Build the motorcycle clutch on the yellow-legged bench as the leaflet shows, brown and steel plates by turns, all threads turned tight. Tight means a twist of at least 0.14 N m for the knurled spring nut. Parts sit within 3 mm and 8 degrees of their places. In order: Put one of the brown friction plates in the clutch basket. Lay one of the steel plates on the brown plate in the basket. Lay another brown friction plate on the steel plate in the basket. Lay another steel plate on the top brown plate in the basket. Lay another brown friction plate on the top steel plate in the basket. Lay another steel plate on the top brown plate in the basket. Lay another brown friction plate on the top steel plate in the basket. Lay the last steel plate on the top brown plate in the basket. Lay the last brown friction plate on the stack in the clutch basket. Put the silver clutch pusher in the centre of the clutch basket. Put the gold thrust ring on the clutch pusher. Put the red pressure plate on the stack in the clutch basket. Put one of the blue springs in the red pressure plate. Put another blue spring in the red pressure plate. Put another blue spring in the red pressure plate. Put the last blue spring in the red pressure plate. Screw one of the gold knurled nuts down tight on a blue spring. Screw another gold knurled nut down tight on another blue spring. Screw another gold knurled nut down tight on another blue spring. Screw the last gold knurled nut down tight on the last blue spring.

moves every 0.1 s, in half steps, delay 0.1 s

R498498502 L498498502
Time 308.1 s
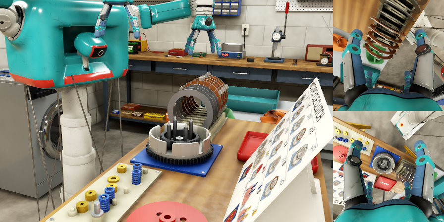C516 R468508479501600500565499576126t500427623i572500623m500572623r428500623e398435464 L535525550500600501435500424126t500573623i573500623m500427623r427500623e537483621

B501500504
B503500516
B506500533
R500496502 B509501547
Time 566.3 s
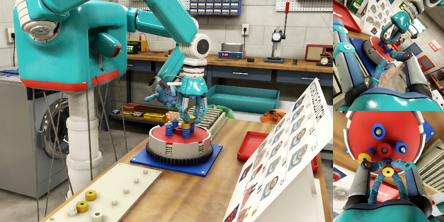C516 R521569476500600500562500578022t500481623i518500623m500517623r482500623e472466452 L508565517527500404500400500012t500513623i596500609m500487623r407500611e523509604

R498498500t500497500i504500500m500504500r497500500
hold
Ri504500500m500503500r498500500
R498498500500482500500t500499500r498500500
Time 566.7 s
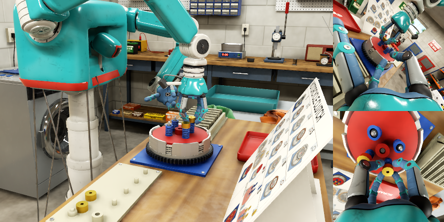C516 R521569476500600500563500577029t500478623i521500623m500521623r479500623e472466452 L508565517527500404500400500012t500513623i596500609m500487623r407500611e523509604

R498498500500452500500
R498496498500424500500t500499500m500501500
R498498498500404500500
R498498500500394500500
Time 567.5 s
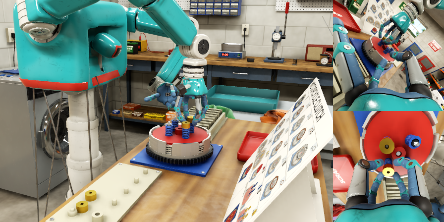C516 R520569476500600500446500584032t500477623i523500623m500523623r477500623e470473444 L508565517527500404500400500012t500513623i596500609m500487623r407500611e523509604

R498498500500390500500
R498498500500390500500
R498498498500390500500
R498500498502390500500
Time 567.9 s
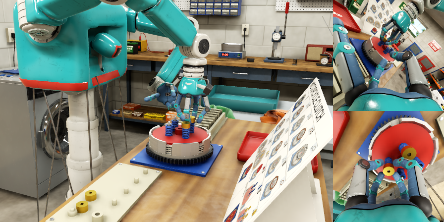C516 R520568476500600500401500517032t500477623i523500623m500523623r477500623e469477441 L508565517527500404500400500012t500513623i596500609m500487623r407500611e523509604

R500498500502390500500
R498496502500392500500
R498496502500392500500e500510496
R498498500500390502500
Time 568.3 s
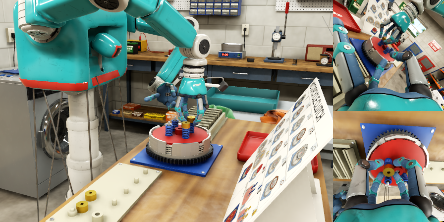C516 R521569476500600500421500439032t500477623i523500623m500523623r477500623e469480438 L508565517527500404500400500012t500513623i596500609m500487623r407500611e523509604

R500496500502390500500
R498496500502390500500
R498500500500390500500e500510496
R498498500500390500500
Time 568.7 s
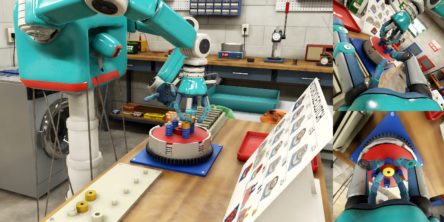C516 R521569476500600500492500400032t500477623i523500623m500522623r477500623e468483437 L508565517527500404500400500012t500513623i596500609m500487623r407500611e523509605

R498498502500390502500
R498498500500390502500
R498496500502390500500
R498496500502390500500e498504496
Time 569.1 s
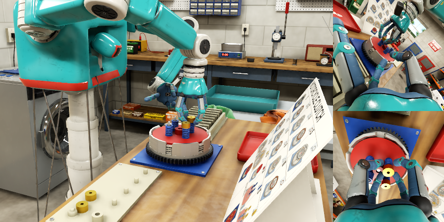C516 R521569476499600500569500427032t500477623i523500623m500523623r477500623e468486436 L508565517527500404500400500012t500513623i596500609m500487623r407500611e523509604

R498498500500392500500
R500498500500402500500t500505500i495500500m500496500r505500500
R500498500500424500500
Rt500505500i495500500m500496500r505500500
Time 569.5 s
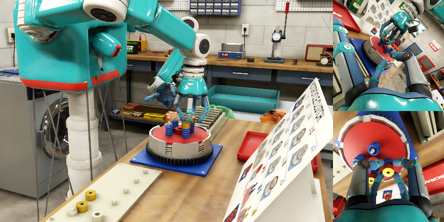C516 R521569476500600500600500494029t500479623i521500623m500521623r479500623e468487435 L508565517527500404500400500012t500513623i596500609m500487623r407500611e523509604

R496498500500514500500t500505500i495500500m500496500r505500500
R498498500500558500500t500500499i495500500m500496500r501500500
R498498500500590500500t500499500i495500500m500496501e502494504
R498498502500604500500t500504499i495500498m500497499r506500498
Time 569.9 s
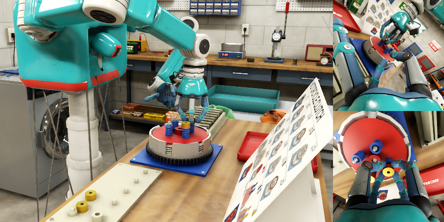C516 R521569476500600500597500475023t500482623i517500624m500518623r482500624e468486435 L508565517527500404500400500012t500513623i596500609m500487623r407500611e523509604

R498498500500608500500t500509497i489500494m500491495r513500494
R498498500500610498500t500510496i488500493m500489493r515500493e502488506
R498496500498612498500m500488494
R498496500498610500500i488500494
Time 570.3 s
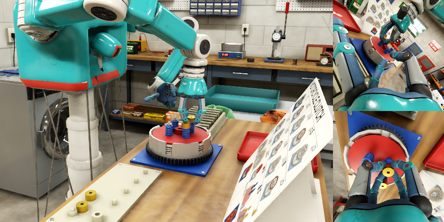C516 R521569476500600500538500407020t500484623i516500623m500517623r483500623e468484436 L508565517527500404500400500012t500513623i596500609m500487623r407500611e523509604

R498496500500610500500t500509496i487500494
R498496500500610498500e503484508
R498496502498610498500m500488494r514500493
R498496502498610500500i487500493r515500493
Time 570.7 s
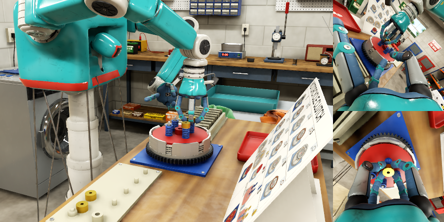C516 R521569476500600500467500406020t500484623i516500623m500517623r483500623e469481438 L508565517527500404500400500012t500513623i596500609m500487623r407500611e523509604

R498496502500610500500i486501493m500487494
R498496502500610498500t500511495i485501492m500486493r517501492
R498496502498610498500i484501492e503480512
R498496502498610500500t500511494m500485492r517501491
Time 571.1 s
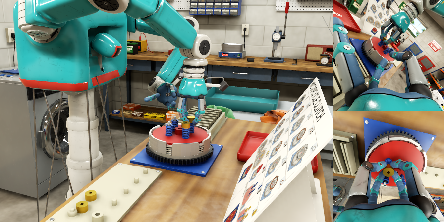C516 R521569476500600500408500461019t500484623i516500623m500517623r484500623e469479440 L508565517527500404500400500012t500513623i596500609m500487623r407500611e523509604

R498496502500610500500i484501491r517501491
R498496502500610498500i484501491m501485492r517501491
R498496502498610498500i483501491m501485492r517501491
R498496502498610500500i484501492m501485493r517501491e505480518
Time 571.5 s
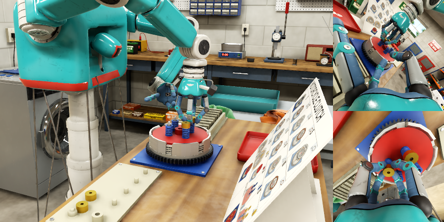C516 R521569476501600500409500542019t500484623i516500623m500517622r484500623e470475442 L508565517527500404500400500012t500513623i596500609m500487623r407500611e523509605

R498496502500610500500i484501492m501485493r517501491
R498496502500610500500i484501491m501485493r517501491
R498496502500610500500i484502491m501485493r517502491
R498496502500610500500t500512494i484502492m501486493r517502491
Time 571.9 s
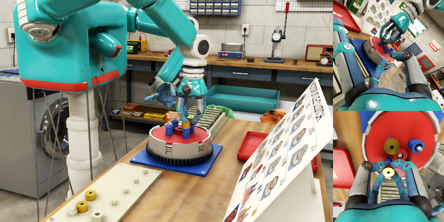C516 R520569476500600500470500595019t500484623i516500623m500516623r484500623e471472446 L508565517527500404500400500012t500513623i596500609m500487623r407500611e523509604

R498496502498610500500i484502492m501486493r517502491e508476529
R498496502498602500500t500506497i492501496m501493497r509501496
R498496502500590500500t500499500i499500500m500499500r501500500
R498496502500564500500t500498500i501500500m500501500r499500500
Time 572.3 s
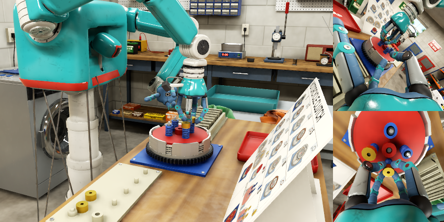C516 R520569476500600500547500588020t500483623i516500623m500517623r483500623e472467451 L508565517527500404500400500012t500513623i596500609m500487623r407500611e523509604

R500496502500528500500t500498500i503500500m500503500r498500500
Rt500497499i504500499m500504499r497500499
R498498500500500500500t500496500i505500500m500505500r495500500
Rt500496500i504500500r496500500
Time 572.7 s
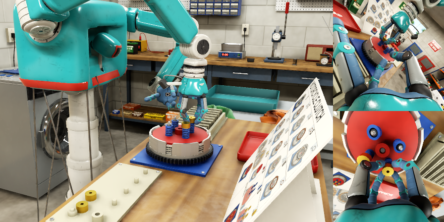C516 R521569476500600500564500577027t500479623i520500623m500520622r480500623e472467452 L508565517527500404500400500012t500513623i596500609m500487623r407500611e523509604

Rt500498500
R496498500500476500500
R498498500500444500500
R498498500500418500500
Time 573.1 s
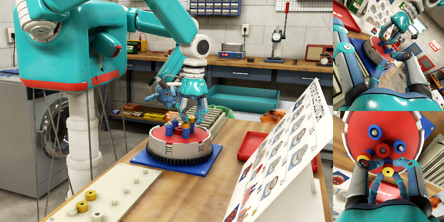C516 R520569476500600500553500585032t500477623i523500623m500522623r477500623e472468451 L508565517527500404500400500012t500513623i596500609m500487623r407500611e523509604

R498496500500402500500
R498496500500394500500
R498498500502390500500
R498498500502390500500
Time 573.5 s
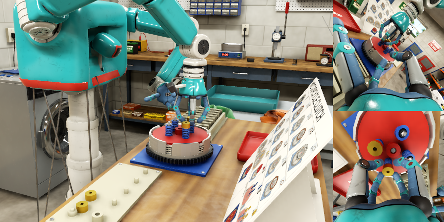C516 R521569476500600500482500598032t500477623i523500623m500522623r477500623e471472445 L508565517527500404500400500012t500513623i596500609m500487623r407500611e523509604

R500496500500390500500
R498496500500390500500
R498498500500390500500
R498498500500390500500
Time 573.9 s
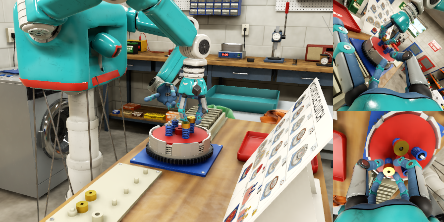C516 R520569477500600500415500552032t500477623i522500623m500522623r477500623e470476442 L508565517527500404500400500012t500513623i596500609m500487623r407500611e523509604

R500500498500392500500
R500500498502390500500i502500501e497514490
R498496500502390500500
R498496500500390500500
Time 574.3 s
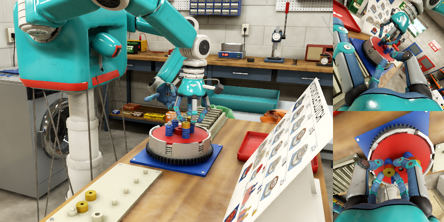C516 R521569476500600500404500472032t500477623i523500623m500522623r477500623e469479439 L509565517527500404500400500012t500513623i596500609m500487623r407500611e523509604

R498498500500390502500
R498498500502390502500
R498496500502390500500e498508494
R500496498500390498500
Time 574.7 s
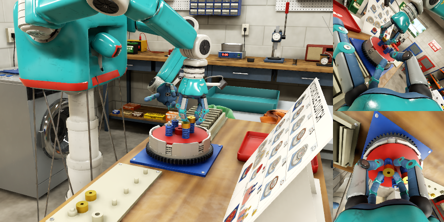C516 R520569477499600501456500410031t500477623i523500623m500521622r477500623e468482437 L508565517527500404500400500012t500513623i596500609m500487623r407500611e523509604

R500498498500390500500m500503501
R498500500502390502500
R498498502502390502500
R498496502500390500500
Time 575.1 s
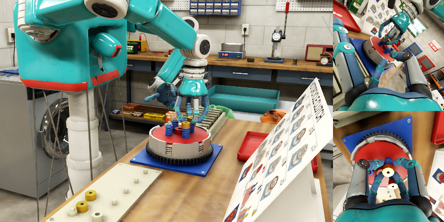C516 R521569476499600500536501407033t500477623i523500623m500523623r477500623e468485436 L508565517527500404500400500012t500513623i596500609m500487623r407500611e523509604

R498498500500390500500e500502500
R498498500502390500500
R498496502502390500500t500501500i498500500m500498500r502500500
R500498498500406500500t500504500i494500500m500495500r504500500
